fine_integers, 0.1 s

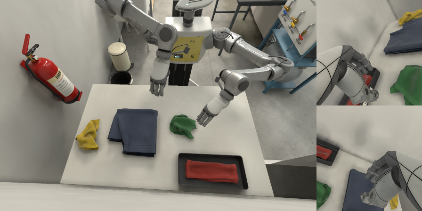R 585 -138 346, 3 -1 -100, 95 -30 3, 34, tips 14 25 134, 25 76 136, 6 76 135, -11 77 132. L 660 83 205, 16 -13 -98, -69 69 -21, 49, tips 13 -18 134, 25 -83 135, 7 -83 136, -12 -84 131. Base. Camera 991 -107 919, -48 -7 -87, -6 100 -4
58536,-13773,34633,25148,18414,267,3406,1447,2549,13386,2479,7593,13572,635,7557,13544,-1121,7658,13164,65960,8346,20452,-11601,28002,-2824,4880,1329,-1835,13399,2515,-8323,13541,662,-8348,13556,-1175,-8387,13092,0,0,0

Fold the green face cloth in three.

57815,-14816,32753,24056,19803,404,3424,1423,2542,13385,2476,7599,13570,631,7609,13507,-1118,7663,13160,66540,7967,18946,-11643,28123,-2430,4875,1360,-1890,13401,2512,-8242,13537,659,-8268,13551,-1173,-8399,13092,3,9,3
